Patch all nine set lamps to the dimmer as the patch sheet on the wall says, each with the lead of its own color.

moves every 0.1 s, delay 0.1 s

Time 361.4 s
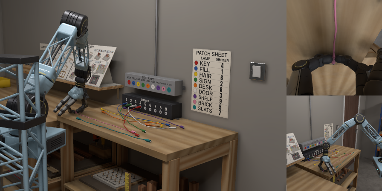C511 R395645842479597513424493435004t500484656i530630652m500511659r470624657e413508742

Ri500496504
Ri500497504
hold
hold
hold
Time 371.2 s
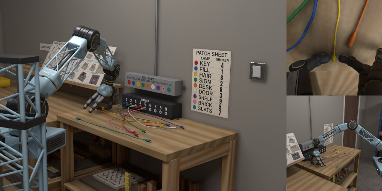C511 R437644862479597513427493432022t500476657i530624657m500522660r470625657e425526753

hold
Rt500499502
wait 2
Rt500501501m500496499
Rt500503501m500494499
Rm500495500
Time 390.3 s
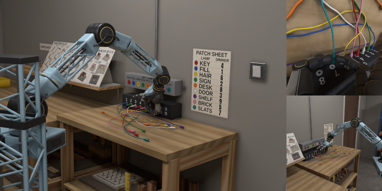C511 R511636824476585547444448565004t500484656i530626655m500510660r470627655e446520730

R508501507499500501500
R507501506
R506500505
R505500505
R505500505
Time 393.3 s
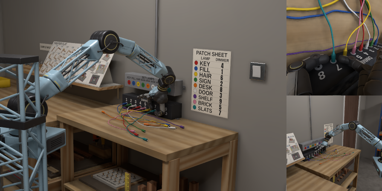C511 R517637830475585546445448565025t500474658i530625656m500522660r470625656e451529734

R497483488499498500500t500502500
R484478488498491497500t500501500
R462482498497481494500
R445489509496473492500e471483511
R439492515496469490500e468486515
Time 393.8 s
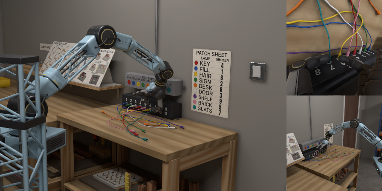C511 R505629827472588538430454555023t500476658i530625656m500522660r470625656e443520734

R438492517497467489500e467487514
R438492517499467489500e468487512
R439491517500467490500e468485509
R439492515501467490500e469485506
R438492515503468490500e469484502
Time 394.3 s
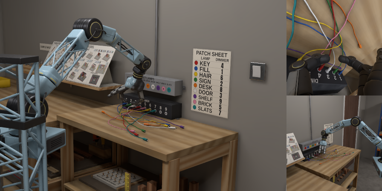C511 R473625836474595519404473503023t500476658i530625656m500522660r470625656e425512739

R438493513505468490500e470484499
R442497513506470492500e475486499
R449506511505473493500
R463516508504480495500
R480522505503489498500
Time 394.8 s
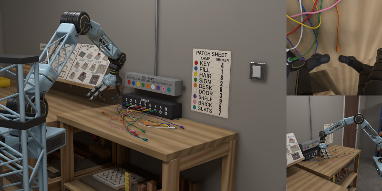C511 R443626843481597515414491449023t500476658i530625656m500522660r470625656e413506740

R494520501
R499510500
R498502500
hold
R501500500
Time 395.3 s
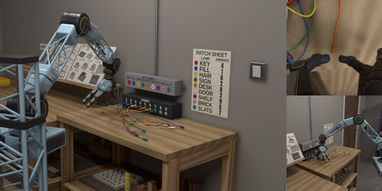C511 R439632844481597516417493444023t500476658i530625656m500522660r470625656e414508741

hold
R501500499
R501500499
R501499500
R501499500
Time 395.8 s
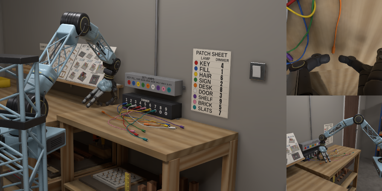C511 R440632844481597516417493445023t500476658i530625656m500522660r470625656e414508741

hold
hold
R498509501500502500500
R497517501500505500500
R497521501500505500500
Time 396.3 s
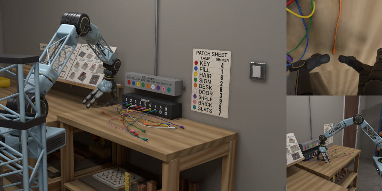C511 R440635844481597516416492446023t500476658i530625656m500522660r470625656e415508741

R499518501500503500500
R500515500
R500513500
R500510500
R500508500
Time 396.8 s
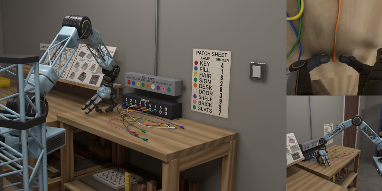C511 R439644844482597516414492450023t500476658i530625656m500522660r470625656e416512745

R500505500
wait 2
Rt500499502
Rm500498500
Rt500503502m500494500
R499503499
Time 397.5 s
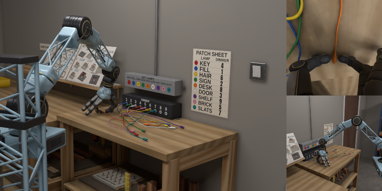C511 R439644845483597517414493450019t500477657i530625656m500520661r470625656e416512745

Rt500503501m500494499
Rt500503501m500494500
Rm500495500
Rt500503501m500495500
Rt500503501m500499500
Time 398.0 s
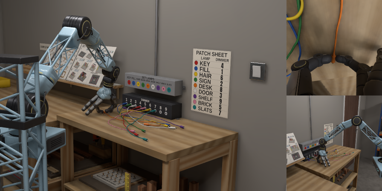C511 R439644845482597517414493450008t500481657i530625656m500513661r470625656e416512745

Rt500503499i500498502m500493496r500498502
Rt500511494i500495505m500479486r500493506
Rt500518488i500493506m500468475r500493506
Rt500521486i500493506m500467473r500492506
Rt500522486i500492506m500465473r500492506
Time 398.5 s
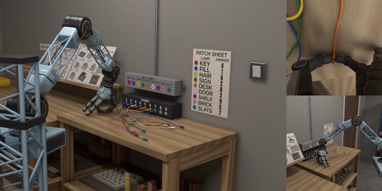C511 R439644844482597517414493450004t500483656i530619662m500510659r470618663e416512745

Ri500492506r500492506
Ri500492506r500492505
Ri500492505r500492505
Ri500492505m500466472r500492505
Ri500507494r500509494
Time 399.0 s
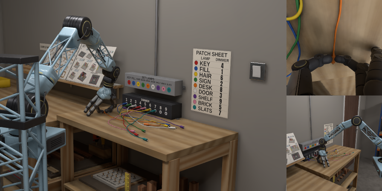C511 R439644844481597516414492450004t500483657i530614666m500510660r470606671e416512745

Ri500513489r500520485
Ri500515487r500519485
Ri500507494
hold
Ri500498502
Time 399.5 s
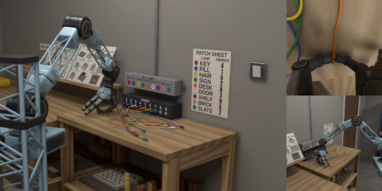C511 R439644844482597516414492450004t500483657i530627655m500510660r470625656e416512745

hold
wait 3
R500493499
R500481499
R500467500e490487490
R500459500
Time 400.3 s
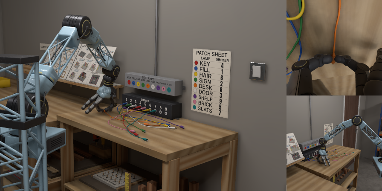C511 R439639844482597517414492450004t500483657i530625656m500510660r470626655e414509743

R500457501
R503457499500501500500
R508456496499505501500
R515455491498509503500
R529460484496516505500
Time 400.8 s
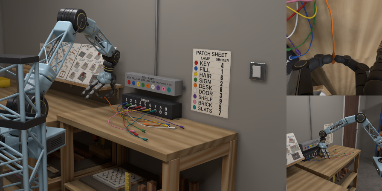C511 R441615843482597517411491454004t500483657i530625656m500510660r470626655e411501734

R541467478496523507500
R546473475496526508500e510495487
R549477473497527509500e512497488
R550485474498528510500
R552496473498529510500
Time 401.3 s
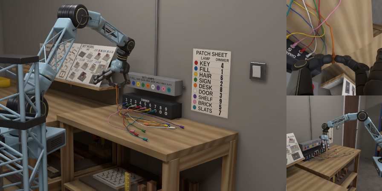C511 R464599830476595521403476498004t500483657i530625656m500510660r470626655e417498726

R551511474499528510500
R548524476501526509500
R544535478502523508500
R540541481502521507500
R537542484502519506500e522513501
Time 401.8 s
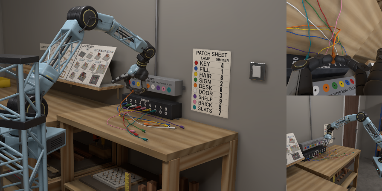C511 R489610817473590534419459542004t500483657i530625656m500510660r470626655e431503723

R535539486503518505500e521514501
R532535489503515503500
R530531492503513503500
R528526497503510502500e519516504
R526522500503508501500e515517507
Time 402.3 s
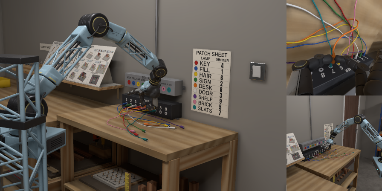C511 R506628811476586545437451561004t500483657i530625656m500510660r470626655e440510723

R519514504502505500500
R513506506
R507500506
R502501503500500500500
hold
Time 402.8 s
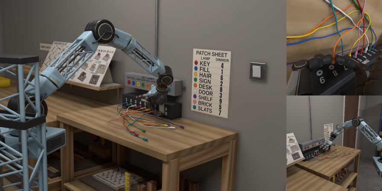C511 R516634813479584549443449564004t500483657i530625656m500510660r470626655e446517726

hold
hold
hold
R499500500
hold
hold
R499500500
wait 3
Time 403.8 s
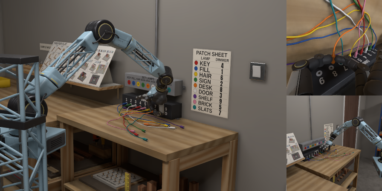C511 R515634813479584549443448564004t500483657i530625656m500510660r470626655e446517726

R505503505498499502500
R509507509497498503500
R510509511497499503500
R509505509498499502500
R508501507
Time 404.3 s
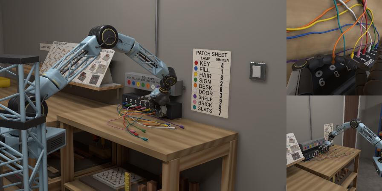C511 R519637817474585546444449565004t500483657i530625656m500510660r470626655e451525730

R507501506
R506500505
R505500505
R506500505
R506500505
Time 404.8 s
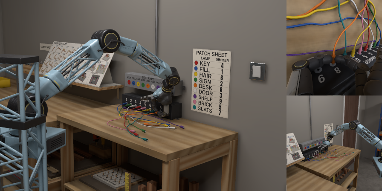C511 R522637820474585545444449565004t500483657i530625656m500510660r470626655e453529732

R507499506
R507499506
R505499504
hold
R504499503
R503499502
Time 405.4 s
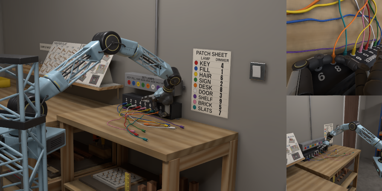C511 R523637821474585545444448565004t500483657i530625656m500510660r470626655e454530733

R502499501
R501499501
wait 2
Rt500511494m500480488
Rt500501500m500499500
R501499501t500499500m500500501
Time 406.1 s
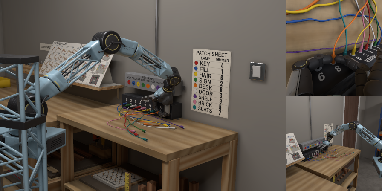C511 R523637821474585545444448564004t500483657i530625656m500510660r470626655e453530732

Rm500501500
Rt500499499
R499501501t500499500m500501499
Rt500495500m500505499
Rt500490501m500512499r500499501
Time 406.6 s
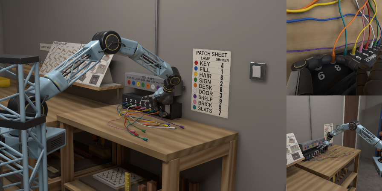C511 R524637821474585546444449565009t500480657i530625656m500513660r470626655e453530732

R500500500t500489501m500510500
Rt500496501m500506501
Rt500501500i500499501m500501500
Rt500504500
R499495494
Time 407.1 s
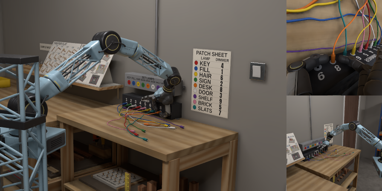C511 R524637821474585546444449565024t500474657i530625657m500522660r470625656e453530732

R497486484500501500500
R495481473499507499500e480470491
R494483463496516497500e466459490
R494487458495523495500e460454486
R498490451493530494500
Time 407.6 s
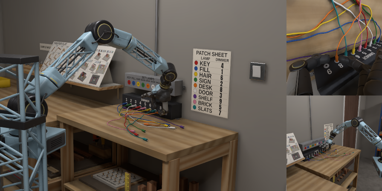C511 R521630806488588546457453577023t500476658i530625657m500522660r470625656e441513726

R501492449491534494500
R503493454489535495500
R507493459489534496500
R513494464489534497500e463497523
R517494467488534498500
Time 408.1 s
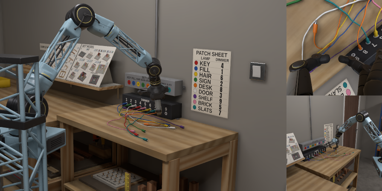C511 R525626780519594528512469594022t500476658i530625657m500522660r470625656e419500728

R519494470488534499500
R523493471488534500500
R528493475488534502500
R532495482488534503500e511546545
R536500488489532504500e527549535
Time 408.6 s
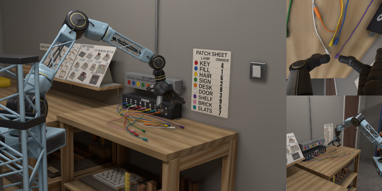C511 R536623765524597499563486576022t500476658i530625657m500522660r470625656e414509743

R538509494491528505500e545545517
R536517497494522504500e550537502
R525523502497513502500e537527498
R513520504499505500500e520518500
R505511503e507508501
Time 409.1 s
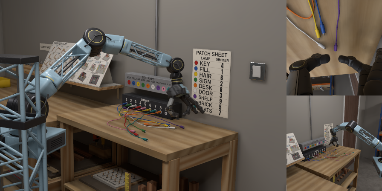C511 R552631763512597480589498546022t500476658i530625657m500522660r470625656e436532751

hold
hold
hold
R506508492500499500500
R511516484500498500500
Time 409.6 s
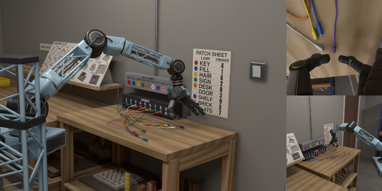C511 R553632762513597480589498546022t500476658i530625657m500522660r470625656e437533751

R512522483500498500500
R508522489500498500500
R502519497
R498515503
R494508508
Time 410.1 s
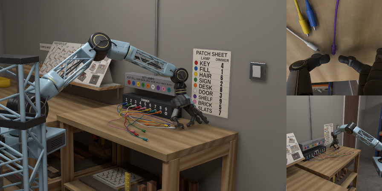C511 R557643758513597480587498548022t500476658i530625657m500522660r470625656e441537750

R493503511
R493501511
R494502510
R496502506
Rt500499500m500499500r500500501
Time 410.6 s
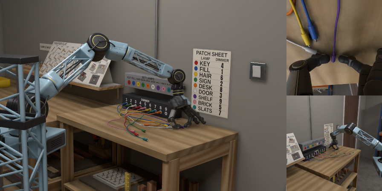C511 R554644762513597480587498548022t500476657i530625656m500522660r470625656e439537752

Rt500502499i500495504m500494498r500497503
Rt500506498i500493506m500489495r500493506
R499501501t500507497i500493506m500488494r500493506
Rt500498501i500501500m500505502r500503498
R500501500
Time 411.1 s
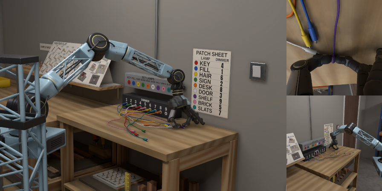C511 R554644763514597481588497548008t500481655i530624658m500512655r470619662e438537752

Rt500495503m500510505
Rm500504502
R500501499
Rt500497501
hold
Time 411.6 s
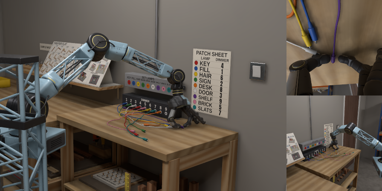C511 R554644763513597481587498548021t500477657i530625656m500521660r470624657e439537752

Rt500497502i500499501
Rm500501501
Rt500500501m500499500
Rt500505501m500496500
Rm500495500
